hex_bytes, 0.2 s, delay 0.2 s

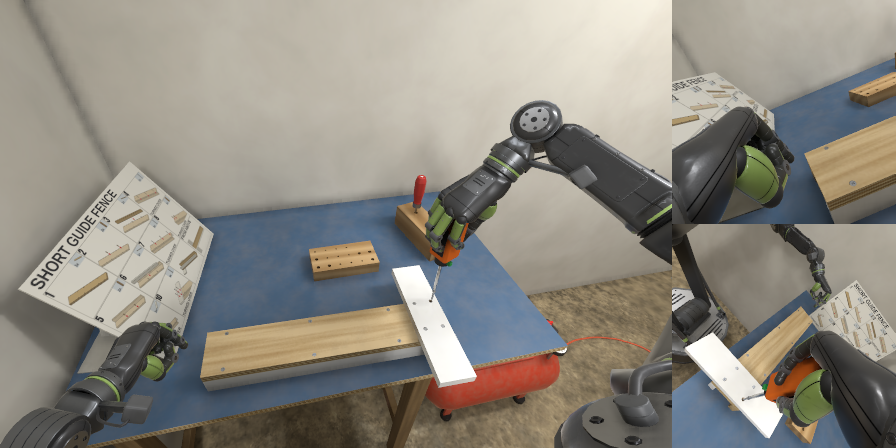R 222 386 421, -1 100 4, -90 1 -44, 20, tips 4 27 122, 20 48 118, 5 78 125, -11 80 121, -30 69 110. L -287 541 311, 28 83 48, 16 46 -88, 0, tips 21 -44 80, 17 -48 124, 6 -44 75, -10 -40 66, -22 -38 59. Base. Camera 1448, 0 63 78, 100 0 0

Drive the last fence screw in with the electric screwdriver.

7FA7FD839800800800F1F800800800800800800800800800800800800800800800800800800800800800FFF800800800800800800800800800800800800800800800800800800
